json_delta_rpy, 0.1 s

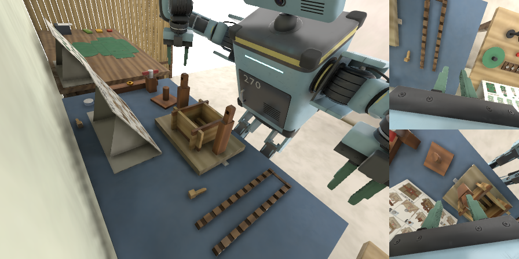R 359 -274 289, -5 -7 -100, -83 56 1, 54. L 417 403 296, -1 1 -100, -2 100 1, 26. Base. Camera 776 359 567, -51 -57 -65, -80 59 11

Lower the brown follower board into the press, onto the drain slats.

{"right": {"position": {"x": -2.0, "y": -14.2, "z": -9.5}, "rotation": {"roll": 0.3, "pitch": -0.4, "yaw": 3.9}}}
